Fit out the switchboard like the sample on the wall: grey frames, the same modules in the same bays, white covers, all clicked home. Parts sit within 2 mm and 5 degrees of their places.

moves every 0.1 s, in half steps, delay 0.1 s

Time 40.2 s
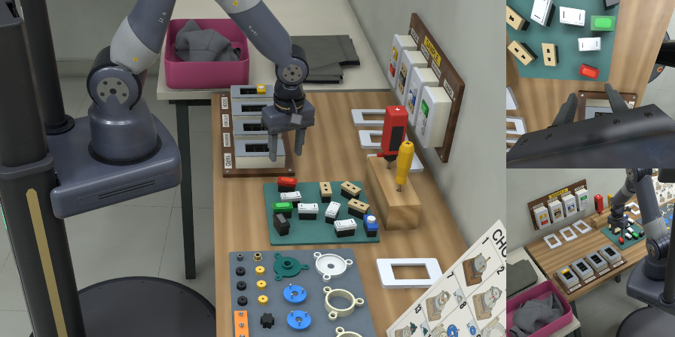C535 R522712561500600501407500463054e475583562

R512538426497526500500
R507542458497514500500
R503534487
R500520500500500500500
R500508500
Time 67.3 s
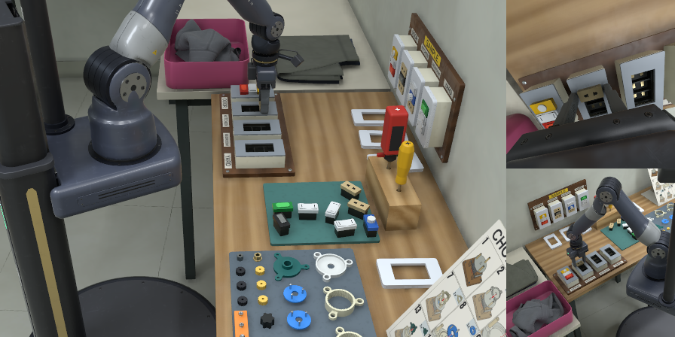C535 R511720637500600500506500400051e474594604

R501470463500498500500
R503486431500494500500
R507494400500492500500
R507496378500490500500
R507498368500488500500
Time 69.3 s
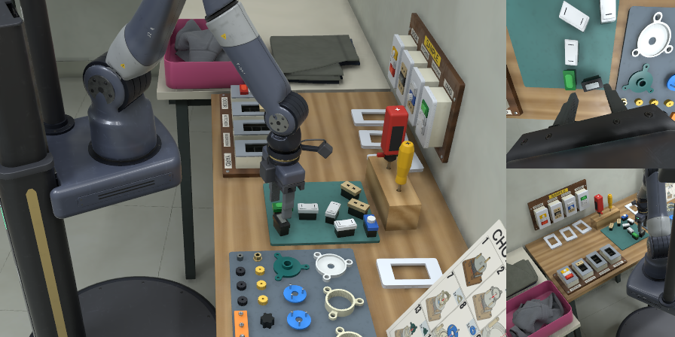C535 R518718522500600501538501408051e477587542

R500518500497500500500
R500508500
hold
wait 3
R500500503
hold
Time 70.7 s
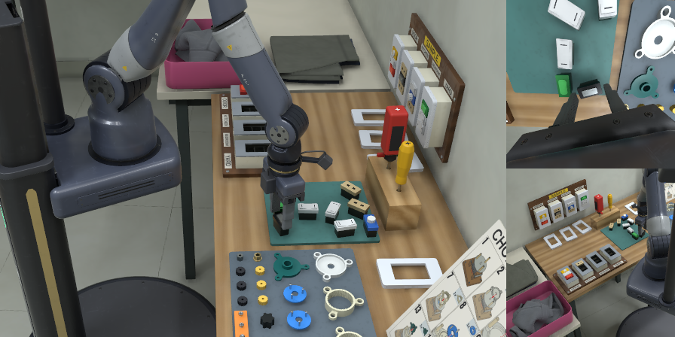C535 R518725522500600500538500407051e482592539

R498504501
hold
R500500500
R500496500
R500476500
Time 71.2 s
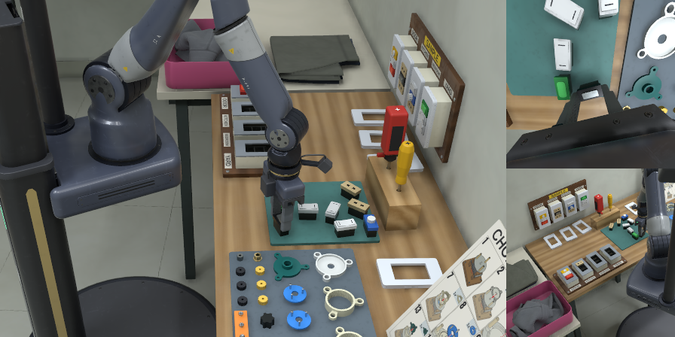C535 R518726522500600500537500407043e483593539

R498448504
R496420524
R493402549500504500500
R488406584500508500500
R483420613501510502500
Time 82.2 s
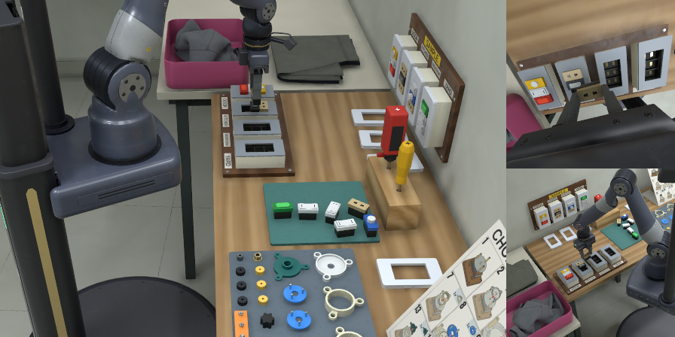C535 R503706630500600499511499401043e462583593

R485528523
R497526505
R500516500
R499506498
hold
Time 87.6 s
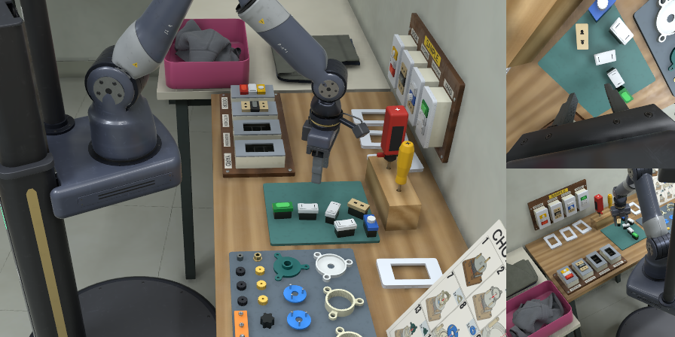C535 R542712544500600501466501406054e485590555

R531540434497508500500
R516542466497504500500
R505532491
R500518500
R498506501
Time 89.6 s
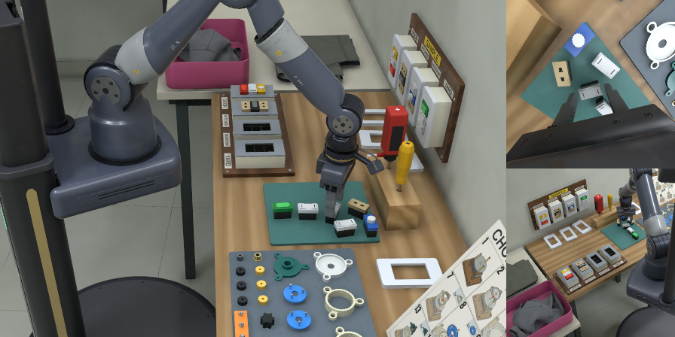C535 R547725533499600500462500408054e495601547

hold
R497500500500500500500
hold
R498494501
R497474503
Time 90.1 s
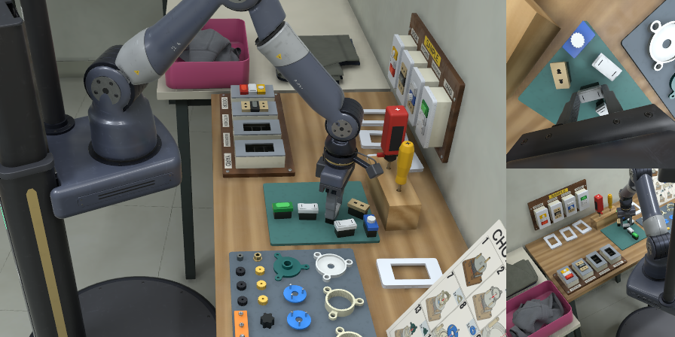C535 R547726533500600500461500408043e496602546

R495452509
R484434534500494500500
R471430562500490500500
R457454591500486500500
R448482611500482500500
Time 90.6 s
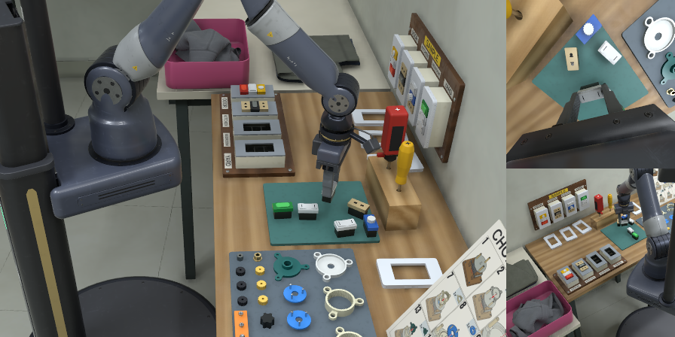C535 R544713540501600500465500406043e487593552

R446498618500480500500
R446500618501480502500
R446500621501480502500
R447500619501480502500
R446498618501482502500
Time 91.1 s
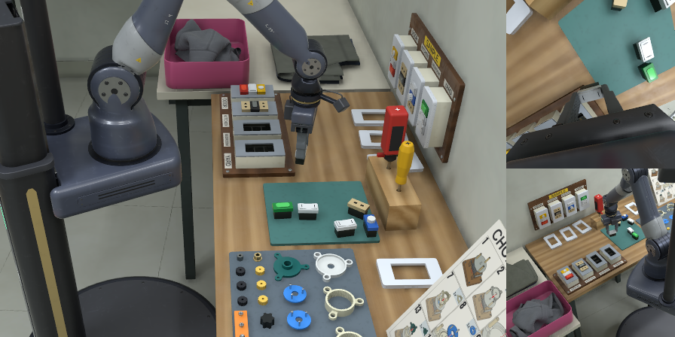C535 R530711572500600499483499402043e479586568

R448498617502482499500
R448500617502480499500
R450500610501482502500
R459500589501486502500
R472502564501490502500
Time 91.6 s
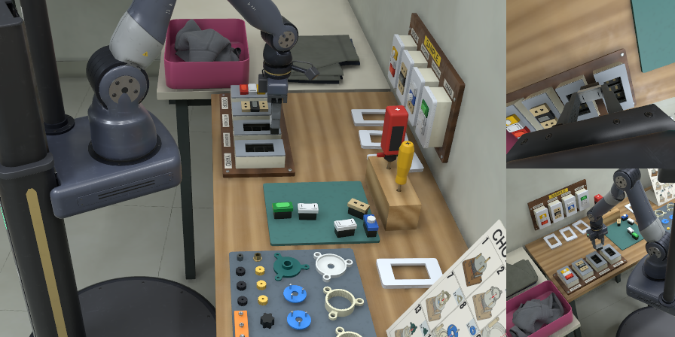C535 R516711604500600499500499400043e471584583

R487506531503494500500
R496510511
R500508500
R502504499500500500500
R500502497
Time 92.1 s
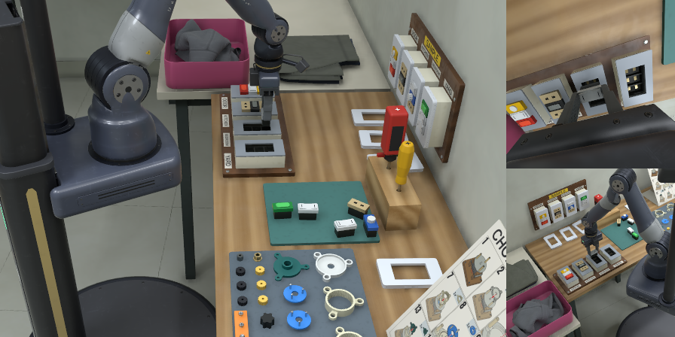C535 R512713613500600500506500400043e471585588

hold
hold
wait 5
R500506497
R502512499
R502516499
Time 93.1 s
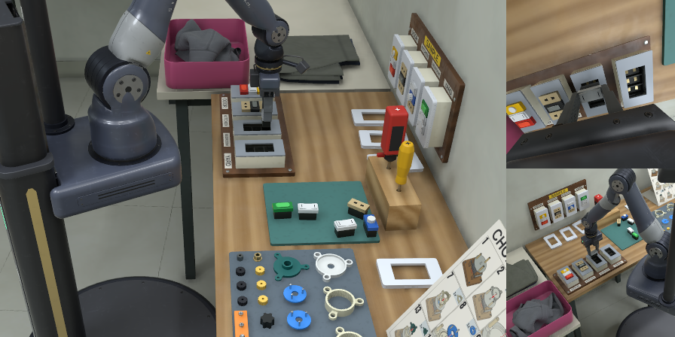C535 R512714613500600500506500400043e471585589

R499518498
R499518498
R499518498
R499522498
R499524498
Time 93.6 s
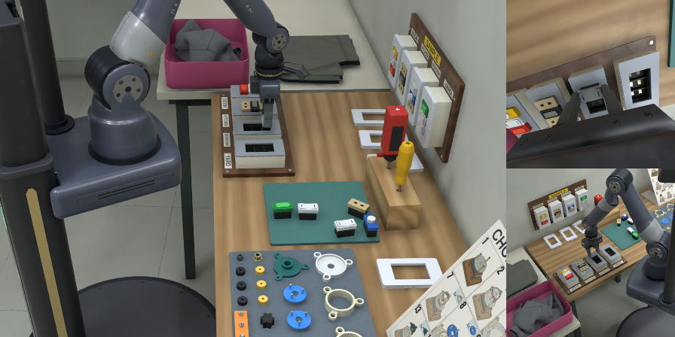C535 R512718613500600500506500400043e474588590

R499524498
R499530498
R499528498
hold
hold
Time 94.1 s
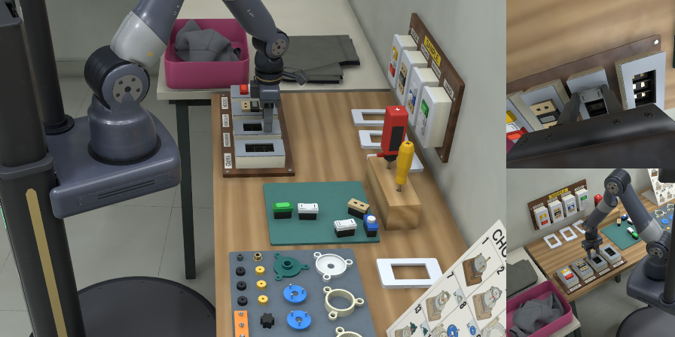C535 R512721613500600500506500400043e476589592

R499510498
R499502498500500500510
R499500498500500500508
hold
hold
R499494498
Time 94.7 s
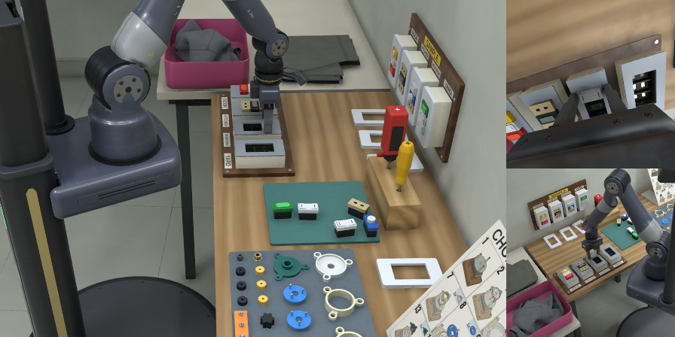C535 R512721613500600500506500400051e476589591

R499480498
R502466496
R509470482
R520482464
R535494436
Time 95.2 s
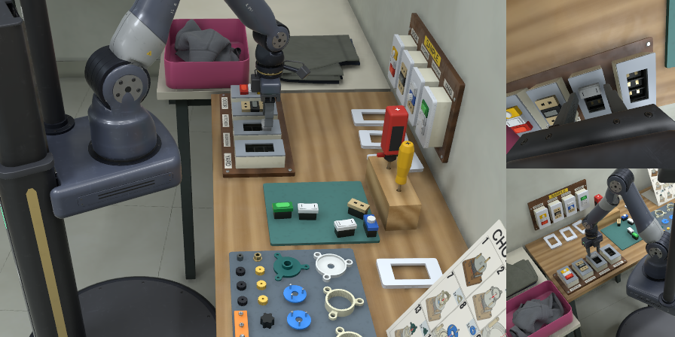C535 R513716612501600500506500400051e473586589

R552498412500498500500
R559500398
R563500393
R562500391
R563500390
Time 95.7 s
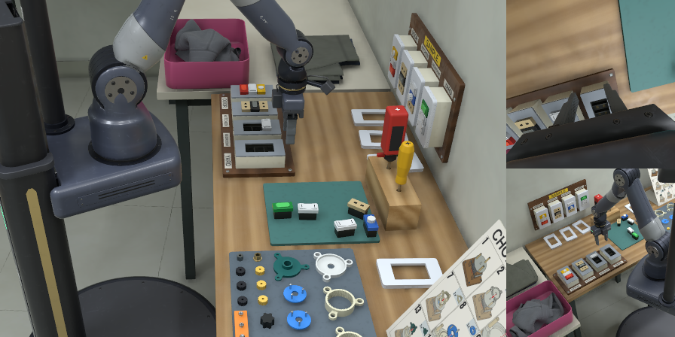C535 R527715588500600501507501400051e480587576

R564498392500498500500
R563500393
R561500394
R561500394497498500500
R564500392
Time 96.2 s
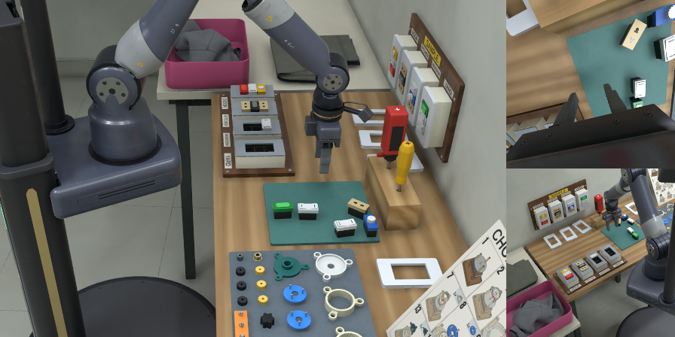C535 R544715558500600501507501400051e489593561

R564500392
R561500394
R558502400
R545510422500498497500
R528520449
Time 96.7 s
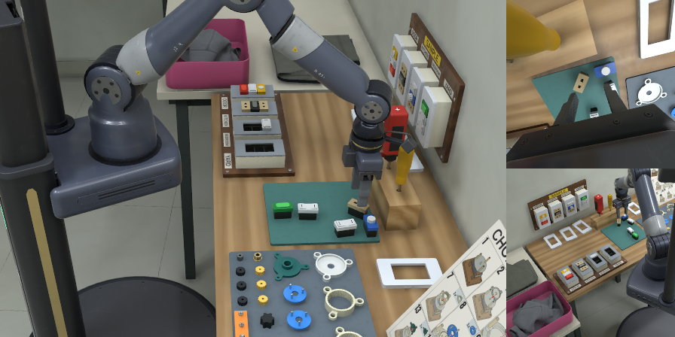C535 R561715529499600500508500400051e498604546

R514526473
R505524493
R498516501
R498508501
hold
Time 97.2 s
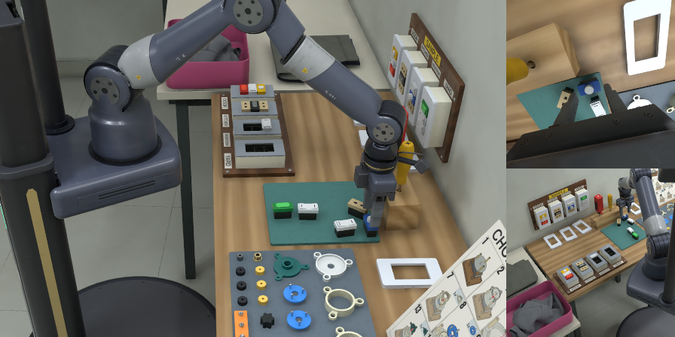C535 R566721522500600500509500400051e502611541

hold
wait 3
R497498503
hold
hold
hold
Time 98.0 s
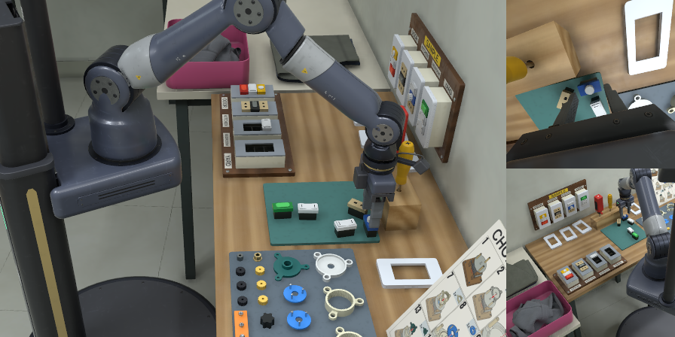C535 R566722522501600500509500400051e502611542

R501504502
R501510502
R501514502498500501500
R500514500
R498512501500500500500
R498508501500500500482
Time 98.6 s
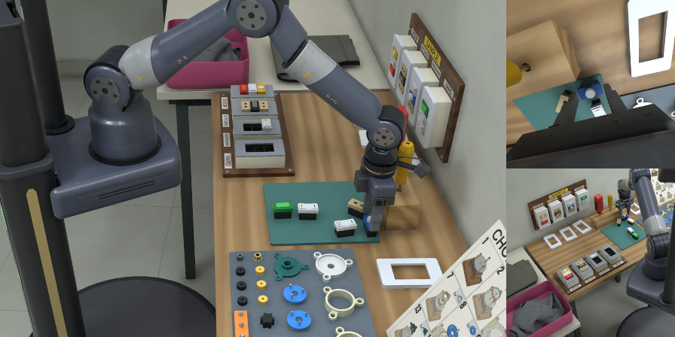C535 R566725522500600500509500400051e503613542

hold
hold
hold
R499496498
R498478501
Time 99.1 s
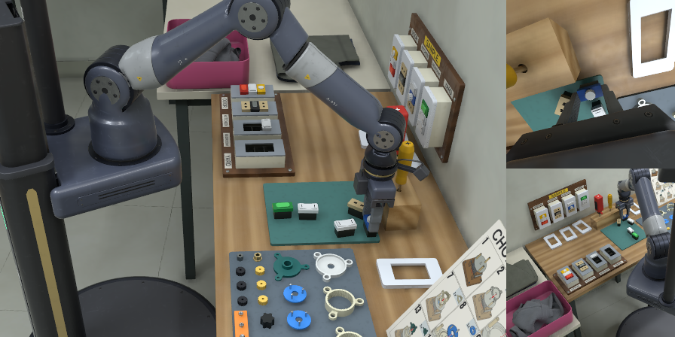C535 R566726522500600500509500400043e504614542

R495454507
R480432526
R465424549
R448448575
R436478593501502502500
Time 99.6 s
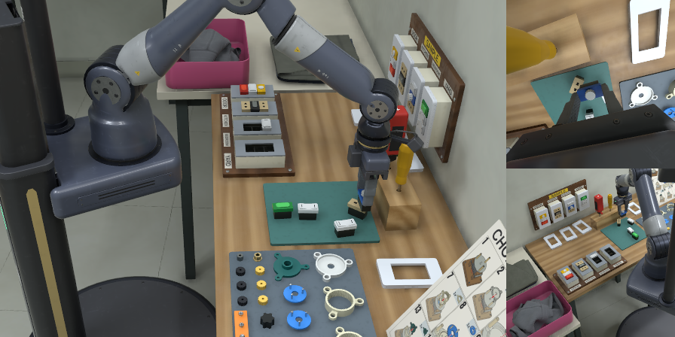C535 R561711530500600499509499400043e497603546

R431494602
R429498603
R429498600500502500500
R428498602
R429498600
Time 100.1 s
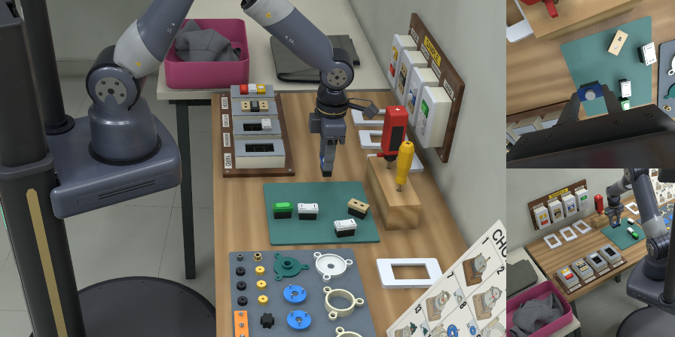C535 R544710555500600499508499400043e486591560

R429498603
R431498602
R431500599501502502500
R431500599
R431498602
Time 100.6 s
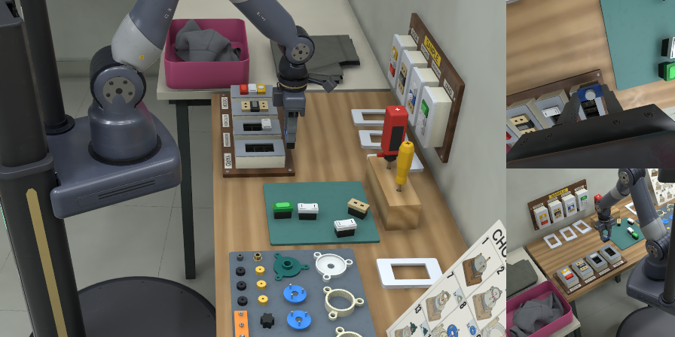C535 R523710587500600499507499400043e475584573

R434498600
R437498594500502500500
R451500573
R468500549
R484504525
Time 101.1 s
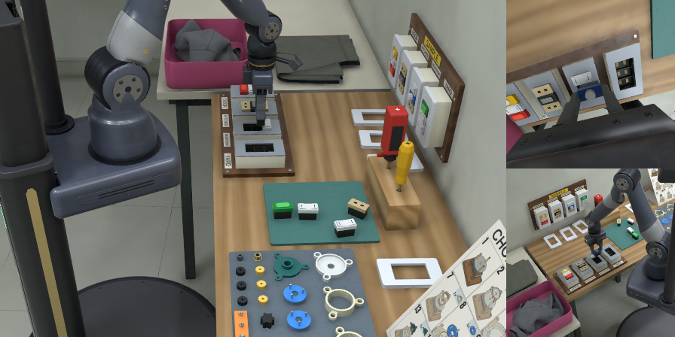C535 R507710611500600499506499400043e466582585

R495510507
R502510499
hold
hold
R499500498
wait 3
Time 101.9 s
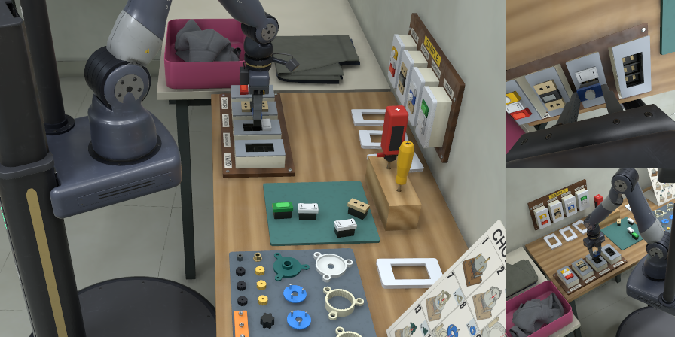C535 R506712613500600500506500400043e467583588

hold
hold
R500500497
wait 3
R500504500
R500512500
R502518499
R500520497
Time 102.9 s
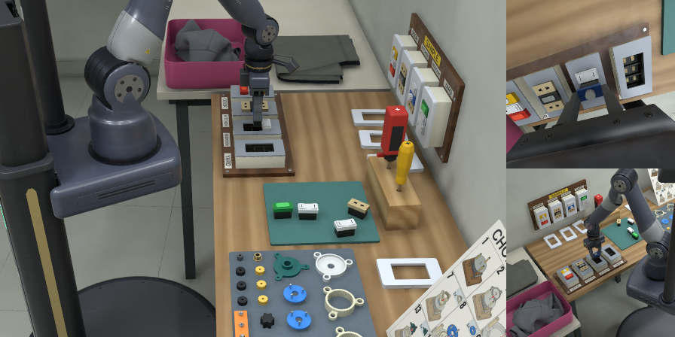C535 R506714613500600499506500400043e468584588

R499522498
R499520498
R499522498
R499526498
R499526498
